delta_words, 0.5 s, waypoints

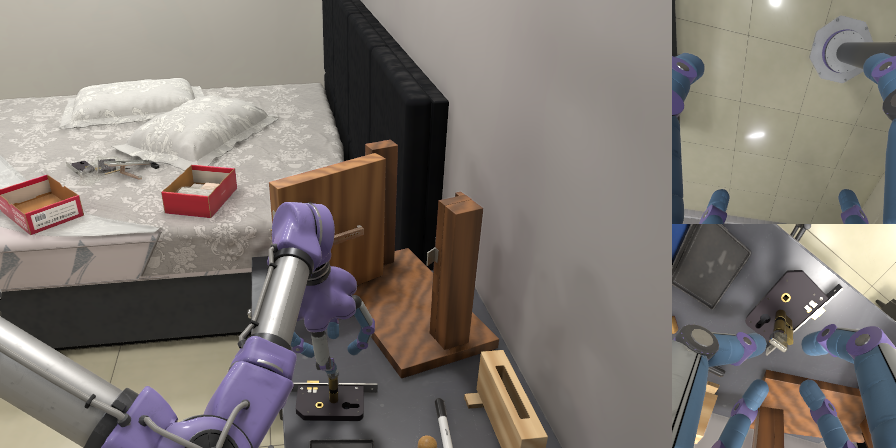R -22 730 859, 14 98 15, 6 -16 98, 57, tips 0 -38 179, 38 0 179, 0 38 179, -37 0 179. L -896 320 1067, 0 100 0, 90 0 -43, 195, tips 0 110 179, 110 0 179, 0 -110 179, -110 0 179. Camera 872, -1 49 87, 100 2 0

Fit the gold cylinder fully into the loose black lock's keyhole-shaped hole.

R right 1 down 68 away 3 tipnear 5 ccw 2 tipleft 8 open 1t500500500i500500500m500501500r500500500
